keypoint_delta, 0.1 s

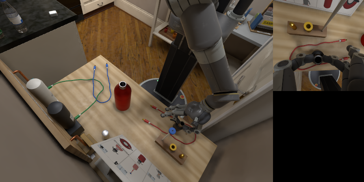R 283 698 247, -35 93 -15, -74 -17 65, 21, tips 0 -25 157, 30 98 175, 0 19 159, -30 99 175. Camera 792, 7 84 54, 100 -8 0

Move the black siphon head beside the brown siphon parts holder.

R517499470488498509510503490t500506498i500496501m500490496r500498501
